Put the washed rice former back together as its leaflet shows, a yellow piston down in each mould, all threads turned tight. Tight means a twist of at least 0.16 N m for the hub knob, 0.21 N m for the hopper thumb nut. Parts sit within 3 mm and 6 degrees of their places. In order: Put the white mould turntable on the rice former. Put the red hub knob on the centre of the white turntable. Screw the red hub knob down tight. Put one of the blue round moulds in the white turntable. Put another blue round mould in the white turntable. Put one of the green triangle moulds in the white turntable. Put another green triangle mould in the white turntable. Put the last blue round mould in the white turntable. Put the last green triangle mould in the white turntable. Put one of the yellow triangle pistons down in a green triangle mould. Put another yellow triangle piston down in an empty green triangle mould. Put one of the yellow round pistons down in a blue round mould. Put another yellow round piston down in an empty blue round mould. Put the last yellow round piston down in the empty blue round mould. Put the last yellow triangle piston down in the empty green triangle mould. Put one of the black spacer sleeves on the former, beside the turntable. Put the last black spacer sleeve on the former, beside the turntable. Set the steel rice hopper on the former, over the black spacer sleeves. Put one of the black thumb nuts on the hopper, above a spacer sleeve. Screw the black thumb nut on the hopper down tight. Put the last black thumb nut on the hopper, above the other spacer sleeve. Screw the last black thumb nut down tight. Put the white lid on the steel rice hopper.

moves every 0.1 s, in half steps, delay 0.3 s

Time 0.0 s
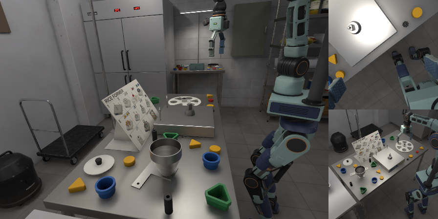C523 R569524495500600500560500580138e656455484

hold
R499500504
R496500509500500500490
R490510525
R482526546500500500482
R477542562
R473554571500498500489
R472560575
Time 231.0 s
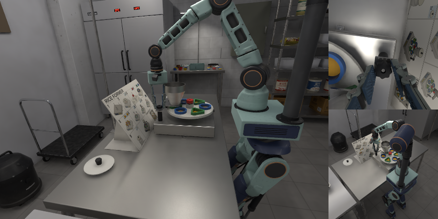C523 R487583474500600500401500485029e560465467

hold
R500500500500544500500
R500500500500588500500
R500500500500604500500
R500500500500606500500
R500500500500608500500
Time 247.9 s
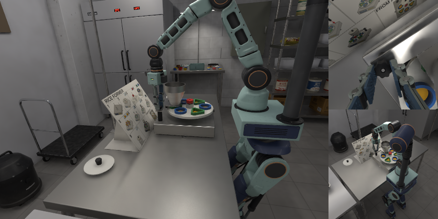C523 R487583474500600500569500572028e557464453

R499500504500606500500
R499500504500604500500
R499500504500602500500
R499500504500606500500
R501500506500606500500
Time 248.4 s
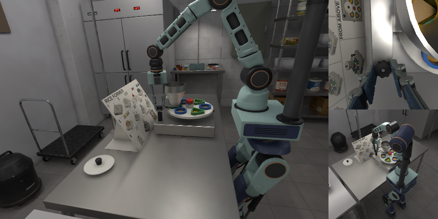C523 R486583474500600500597500474028e555464448

R502500504500604500500
R502500504500604500500
R502500504501598498500
R502500504501560498500
hold
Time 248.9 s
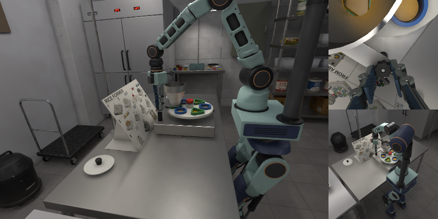C523 R486583474500600500540500409028e554465443

hold
R502500504500500500500
hold
hold
R501500503500500500515
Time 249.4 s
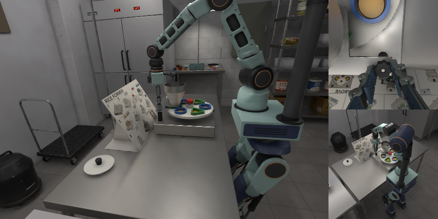C523 R486583474499600500505500400028e553465441

hold
R502500501
hold
R501500498501496498500
R500502500500482500500
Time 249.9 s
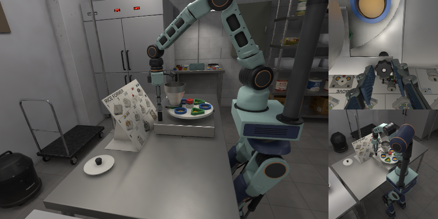C523 R486583475499600500504500400044e553465441

R500502500500464500500
R500502500500434500500
R500500500500406500500
R500500500500392500500
R500500500500390500500
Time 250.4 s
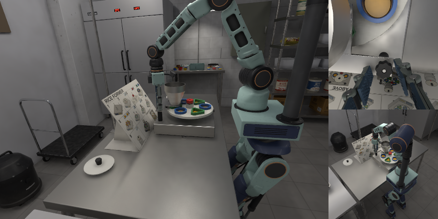C523 R487583474500600500524500403044e553465443

R500500500500392500500
R500498500500390500500
R500498500500392500500e508498527
R500500500500390500500
R499500502500390500500
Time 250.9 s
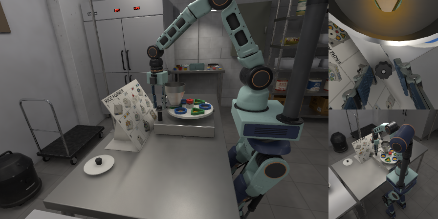C523 R487583474500600500595500468044e555464448

R500500500500390500500
R500500500500390500500
R500500500500392500500
R500500500500394500500
R500500500500392500500
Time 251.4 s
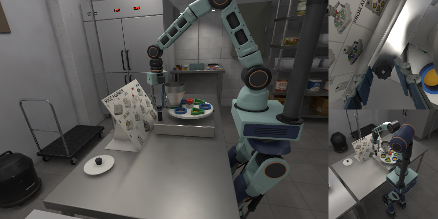C523 R486583475500600500576500565044e557464454

R500502500500392500500
R501502498500392500500
R500500500500392500500
R500498500500392500500
R500500500500392500500
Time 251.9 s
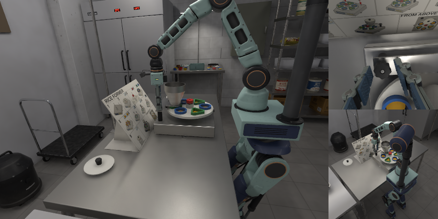C523 R486583474500600500484500599044e558464459

R500500500500392500500
R500500500500392500500
R500500500500392500500
R500500500500392500500
R500500500500392500500
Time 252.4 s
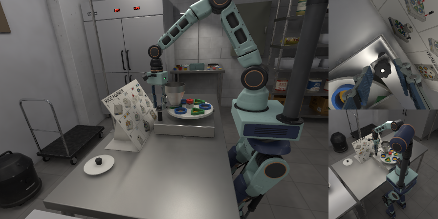C523 R487583474500600500407500537044e560465465

R500500500500392500500
R500500500500398500500
R500500500500438500500
R500500500499478502500
hold
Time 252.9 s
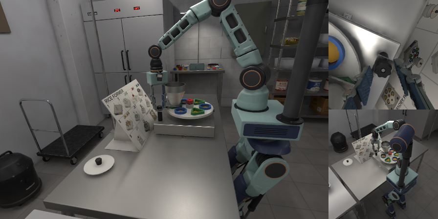C523 R487583474500600500420500440044e561467472

R500500500500500500460
R500500500500502500460
R500500500500502500460
R500500500500500500464
hold
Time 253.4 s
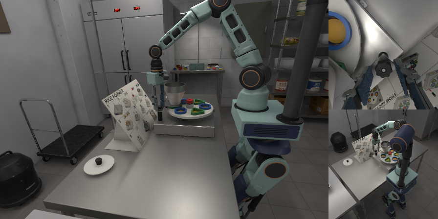C523 R487583474500600500432500426041e561467472

hold
hold
hold
R502500501500544500500
R502500501500588500500
R500500500501604498500
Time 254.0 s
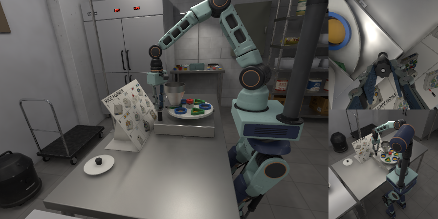C523 R486583474500600500432500426028e561467472

R500500500500602500500
R500500500500606500500
R500500500500604500500
R499500502500604500500
R499500502500604500500
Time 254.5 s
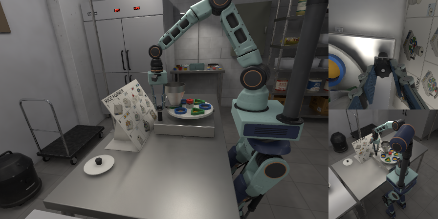C523 R487583474500600500400500508028e560465466

R499500502498606499500
R499500502498604499500
R499500502500602500500
R499500502500602500500
R498500503498604499500
